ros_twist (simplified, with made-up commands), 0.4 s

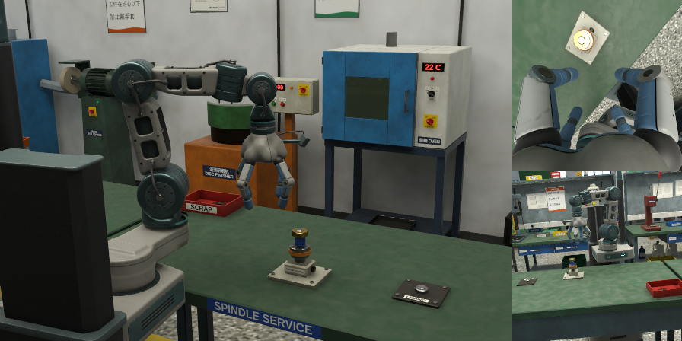R 312 -241 227, 0 -1 -100, -94 35 0, 89, tips 0 -54 157, 54 0 157, 0 54 157, -54 0 157. Base. Camera -1013 -762 678, 89 37 -26, 37 -93 -2

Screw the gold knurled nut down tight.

twist: {linear: {x: -0.021, y: 0.021, z: 0.008}, angular: {x: 0.00, y: 0.00, z: 0.00}}
gripper: {position: 0.089}
thumb: {thumb_x: 0.000, thumb_y: 0.000, thumb_z: 0.000}
index: {index_x: 0.000, index_y: 0.000, index_z: 0.000}
middle: {middle_x: 0.000, middle_y: 0.000, middle_z: 0.000}
ring: {ring_x: 0.000, ring_y: 0.000, ring_z: 0.000}
cmd_vel: {linear: {x: 0.000, y: 0.000}, angular: {z: 0.000}}
